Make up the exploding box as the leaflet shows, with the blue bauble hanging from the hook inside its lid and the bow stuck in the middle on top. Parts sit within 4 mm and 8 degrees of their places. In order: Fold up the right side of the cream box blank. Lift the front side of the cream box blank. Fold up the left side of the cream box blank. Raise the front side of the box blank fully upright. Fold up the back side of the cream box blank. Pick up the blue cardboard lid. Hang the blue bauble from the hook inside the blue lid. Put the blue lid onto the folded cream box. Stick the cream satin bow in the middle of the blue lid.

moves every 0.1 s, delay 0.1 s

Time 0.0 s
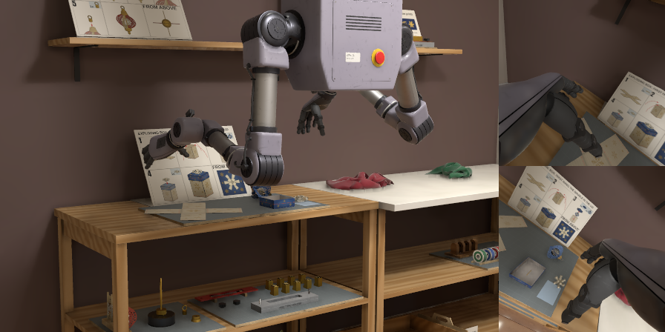C506 R555539872500600500445500583096t515488623i526605624m505606625r484606622l460602603e634532828 L437552812511552584599501486096t515512623i526395624m505394625r484394622l460398603e509551709

hold
R501502498497504502500 L495501498500499502500
R502506494492509504500 L488503494501498506500
R502509491489513505500 L484504492501498509500
R502510491489514505500 L484503493501498509500
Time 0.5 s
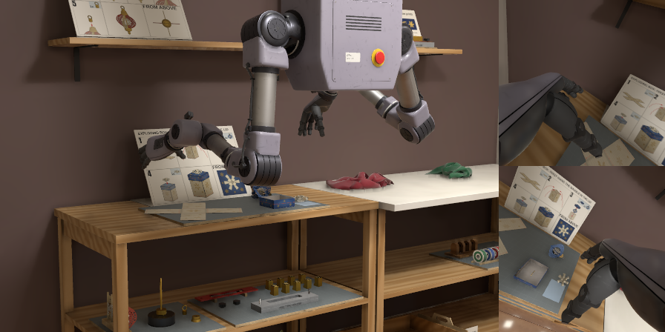C506 R555541870496600492452505588096t515488623i526605624m505606625r484606622l460602603e635532827 L433553810507552585599507488096t515512623i526395624m505394625r484394622l460398603e508550708

R502509492489515506500 L486501494501499509500
R502507492489515505500 L488499495502500510500
R502507492489515505500 L489498496502500510500
R502507493489515505500 L490498497502501509500
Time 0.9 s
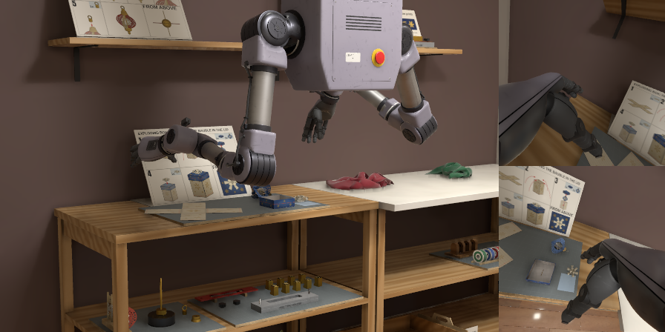C506 R556544866485596478472517595096t515488623i526605624m505606625r484606622l460602603e636532826 L427553808499551586597522489096t515512623i526395624m505394625r484394622l460398603e504549703

R502507493490515504500 L493498498502502509500
R501507493490515504500 L494497498501502510500
R501507493490516504500 L495496499501503509500
R502506494490516504500 L497495501502504509500
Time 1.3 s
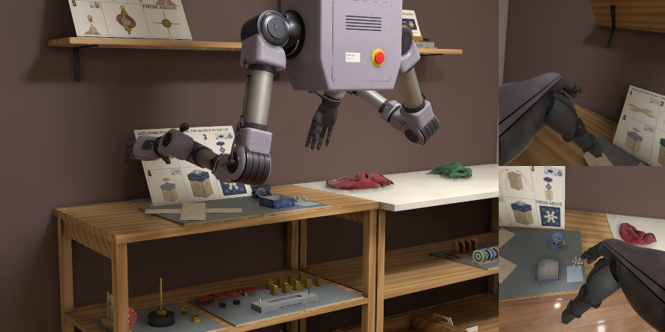C506 R556547863472591468493531595096t515488623i526605624m505606625r484606622l460602603e638532824 L424551807494549587592535486096t515512623i526395624m505394625r484394622l460398603e501548700

R501506495490516504500 L499496501502504509500
R502506495490516504500 L500496501501504508500
R501505495491516503500 L501495502501505508500
R501505495491516503500 L502495503502505508500
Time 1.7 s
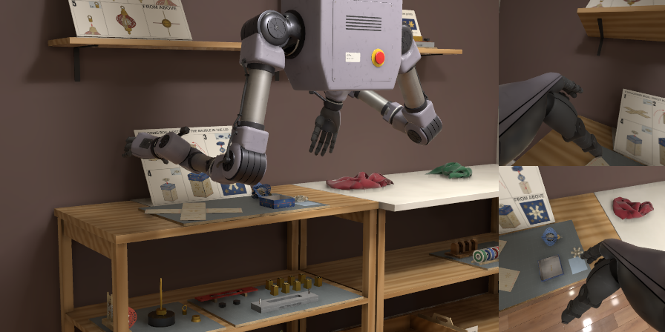C506 R556549860458583464513545588096t515488623i526605624m505606625r484606622l460602603e639532823 L423549807494547588586547481096t515512623i526395624m505394625r484394622l460398603e498547698

R501505495491517503500 L503496504502505508500
R502505496491516503500 L505496504501506507500
R501505496491516503500 L506497504501506507500
R500505496491517502500 L506497504500507507500
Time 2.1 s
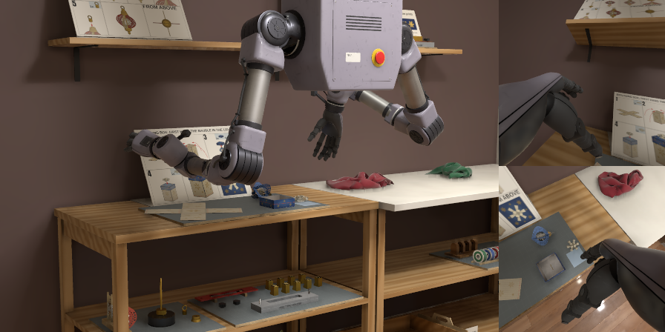C506 R556551858446576465532557576096t515488623i526605624m505606625r484606622l460602603e641533821 L425548809496545589578557475096t515512623i526395624m505394625r484394622l460398603e496547697

R501505496491517502500 L507497504500507507500
R501505496491517502500 L507497504501507507500
R502505497491517502500 L508498505501507507500
R501504497492516502500 L509498505500507507500
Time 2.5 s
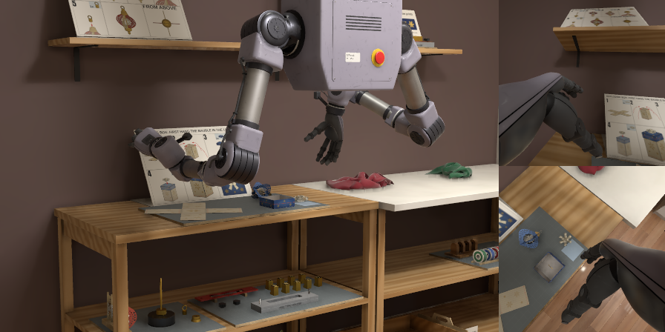C506 R556553857435570471547567557096t515488623i526605624m505606625r484606622l460602603e641533820 L428546811500544590569565468096t515512623i526395624m505394625r484394622l460398603e494546697

R501504497492517502500 L509498505500507506500
R501504497492517502500 L510499505500507506500
R501504497491517501500 L510499505500508506500
R501505497491517501500 L511500505499508506500
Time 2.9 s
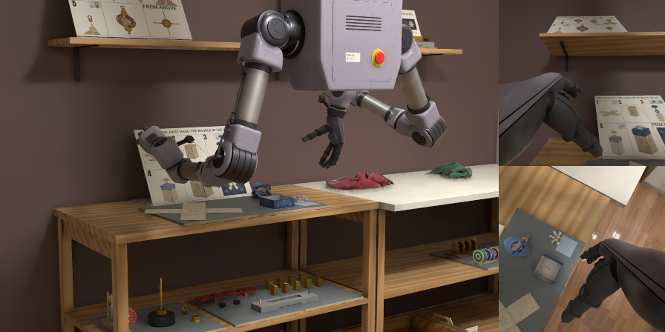C506 R556555856427565480557575535096t515488623i526605624m505606625r484606622l460602603e642534818 L433546813505544590558572461096t515512623i526395624m505394625r484394622l460398603e492546698

R501505497492517501500 L511501504499508506500
R501505497492517501500 L512501505499508506500
R501504497492517501500 L512501505499508506500
R501504497492517501500 L511501505499508505500
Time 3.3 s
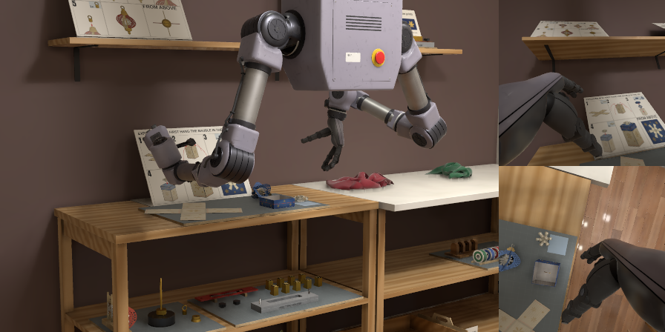C506 R556557855422562492562578509096t515488623i526605624m505606625r484606622l460602603e642534817 L438546815511546588546576454096t515512623i526395624m505394625r484394622l460398603e490546699

R501504497491518501500 L512502504499508505500
R501504497491518501500 L513502504499509505500
R501504497492517501500 L513503504498509506500
R501504497492516501500 L512503505498508505500
